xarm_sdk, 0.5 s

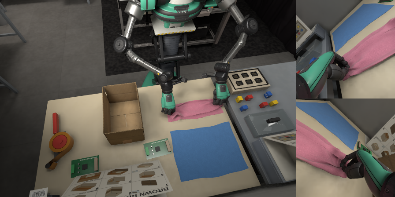R 562 -147 819, 0 0 -100, 100 -1 0, 0, tips 18 48 121, 30 54 125, 3 52 123, -12 51 122, -27 53 109. L 551 145 818, 0 1 -100, -100 0 0, 0, tips 15 -48 121, 23 -57 125, 4 -54 124, -12 -51 122, -28 -53 109. Base. Camera 983 -354 1711, -50 9 -86, 17 99 0
right.set_servo_cartesian([562.0, -147.2, 819.0, -179.8, 0.1, 89.6])
right.set_gripper_position(0)
right.move_thumb(18.1, 48.0, 121.2)
right.move_index(29.5, 54.3, 124.5)
right.move_middle(3.3, 52.0, 123.2)
right.move_ring(-12.3, 51.0, 121.7)
right.move_little(-27.3, 53.0, 109.3)
left.set_servo_cartesian([550.8, 144.8, 818.4, 179.7, 0.5, -89.9])
left.set_gripper_position(0)
left.move_thumb(14.8, -48.3, 120.9)
left.move_index(22.5, -57.2, 125.4)
left.move_middle(4.3, -54.3, 124.5)
left.move_ring(-12.4, -50.8, 121.9)
left.move_little(-27.8, -52.9, 109.5)
base.move(0.0, 0.0, 0.0)

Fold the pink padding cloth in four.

right.set_servo_cartesian([573.4, -148.2, 867.1, -180.0, 0.6, 90.1])
right.set_gripper_position(4)
right.move_thumb(20.4, 76.8, 103.5)
right.move_index(19.4, 36.6, 116.6)
right.move_middle(4.4, 44.7, 119.6)
right.move_ring(-12.3, 50.5, 121.7)
right.move_little(-27.3, 51.6, 109.3)
left.set_servo_cartesian([562.7, 143.7, 866.3, 179.5, 0.6, -90.1])
left.move_thumb(20.7, -75.5, 104.0)
left.move_index(19.5, -35.5, 115.1)
left.move_middle(4.9, -45.4, 120.2)
left.move_ring(-12.4, -50.7, 121.9)
left.move_little(-27.9, -53.7, 109.4)
